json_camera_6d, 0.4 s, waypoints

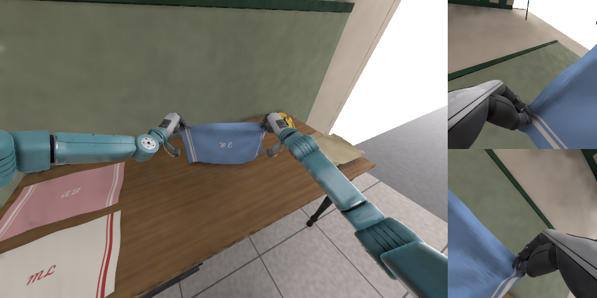R 174 -100 650, -20 1 98, -17 -99 -2, 0, tips 12 47 123, 22 49 125, 5 56 126. L -177 -100 649, 20 2 98, -16 99 1, 0, tips 15 -39 125, 22 -51 126, 5 -47 125. Base. Head 0 40. Camera 1388, 0 -77 -64
{"right": {"position": [0.174, -0.100, 0.650], "rotation": [-0.966, 0.167, -0.195, -0.167, -0.986, -0.020], "gripper": 0.000, "thumb": [0.012, 0.047, 0.123], "index": [0.022, 0.049, 0.125], "middle": [0.005, 0.056, 0.126]}, "left": {"position": [-0.177, -0.100, 0.649], "rotation": [0.967, 0.163, -0.196, -0.163, 0.987, 0.015], "gripper": 0.000, "thumb": [0.015, -0.039, 0.125], "index": [0.022, -0.051, 0.126], "middle": [0.005, -0.047, 0.125]}, "base": [0.000, 0.000, 0.000], "head": [-0.001, 0.697]}

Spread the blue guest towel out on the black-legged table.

{"right": {"position": [0.174, -0.062, 0.639], "rotation": [-0.967, 0.166, -0.195, -0.166, -0.986, -0.018], "gripper": 0.000, "thumb": [0.020, 0.080, 0.104], "index": [0.018, 0.023, 0.111], "middle": [0.005, 0.043, 0.119]}, "left": {"position": [-0.178, -0.061, 0.639], "rotation": [0.967, 0.164, -0.196, -0.164, 0.986, 0.014], "gripper": 0.000, "thumb": [0.021, -0.079, 0.102], "index": [0.018, -0.023, 0.111], "middle": [0.005, -0.035, 0.117]}, "base": [0.000, 0.000, 0.000], "head": [-0.001, 0.698]}
